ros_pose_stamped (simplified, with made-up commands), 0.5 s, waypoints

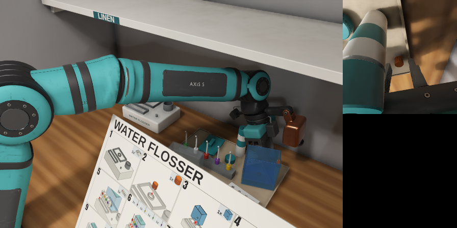R 744 -410 892, 0 -40 -92, 100 0 0, 34. Camera 92 -566 1456, 65 51 -56, 62 -79 0
pose: {position: {x: 0.7438, y: -0.4100, z: 0.8924}, orientation: {x: 0.692, y: 0.692, z: -0.144, w: 0.146}}
gripper: {position: 0.0344}

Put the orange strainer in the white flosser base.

pose: {position: {x: 0.7444, y: -0.4082, z: 0.9057}, orientation: {x: 0.691, y: 0.692, z: -0.150, w: 0.147}}
gripper: {position: 0.0154}
